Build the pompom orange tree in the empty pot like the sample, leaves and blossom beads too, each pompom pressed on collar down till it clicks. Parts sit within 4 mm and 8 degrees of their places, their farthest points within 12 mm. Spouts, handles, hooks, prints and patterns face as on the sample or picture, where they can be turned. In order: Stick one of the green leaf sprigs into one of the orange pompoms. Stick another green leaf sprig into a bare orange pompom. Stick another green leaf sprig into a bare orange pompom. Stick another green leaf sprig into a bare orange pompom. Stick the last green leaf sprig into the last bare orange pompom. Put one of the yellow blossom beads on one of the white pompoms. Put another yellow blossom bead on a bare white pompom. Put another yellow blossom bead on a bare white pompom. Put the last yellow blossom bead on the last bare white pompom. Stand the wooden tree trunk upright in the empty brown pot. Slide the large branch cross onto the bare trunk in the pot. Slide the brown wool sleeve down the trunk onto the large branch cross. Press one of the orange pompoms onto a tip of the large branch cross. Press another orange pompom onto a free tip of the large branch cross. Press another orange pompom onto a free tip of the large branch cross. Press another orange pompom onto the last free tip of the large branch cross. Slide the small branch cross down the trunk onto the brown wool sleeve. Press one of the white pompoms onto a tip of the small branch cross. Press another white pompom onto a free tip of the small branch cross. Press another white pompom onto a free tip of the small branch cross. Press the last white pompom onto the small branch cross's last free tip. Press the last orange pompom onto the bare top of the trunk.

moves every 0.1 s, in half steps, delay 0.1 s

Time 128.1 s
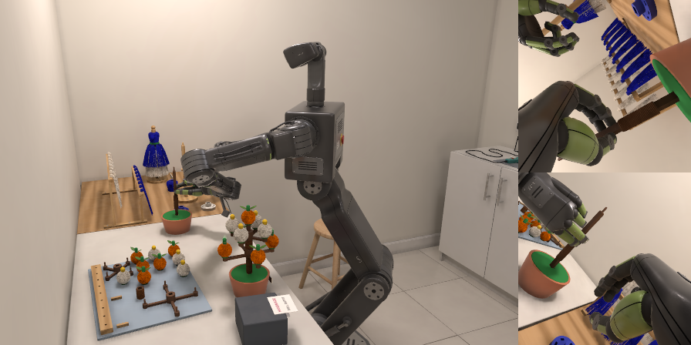C517 R430639693456578455460439432020t515529624i524564626m507565625r490540566l478539560e530609753 L424634645402506479522504402005t515461623i524442624m506441624r490458556l478458551e456589572

L503524500
L501524498t506485494i498509497r500499500e506522500
L503520497
L502514494
hold
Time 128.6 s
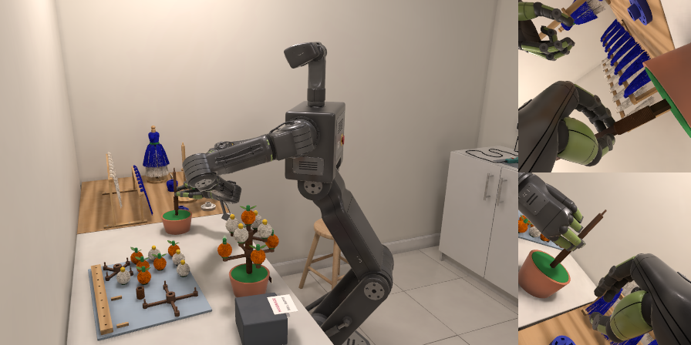C517 R430639693456578455460438432020t515529624i524564626m507565625r490540566l478539560e530609752 L424637646402505479521505402005t513461623i523442624m506441624r490457556l478458551e456592573

hold
L501512496t508476489i498513495m499511495
L502514494t509473487i498515494m499513494
L502514494t509472486i498516493m499514493
L501514493t509471486m499514493
Lt509471486
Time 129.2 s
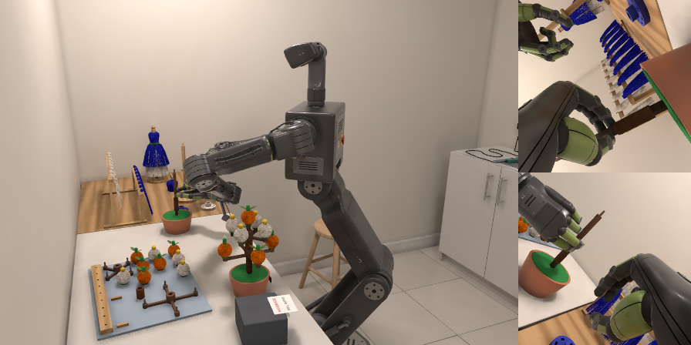C517 R430639693456578455460438432020t515529624i524564626m507565625r490540566l478539560e530609752 L424638646402505479521505402004t514461623i523443624m506442624r490457556l478458551e457593573

Li497516493
hold
hold
L503516497
L503524497
L503530497
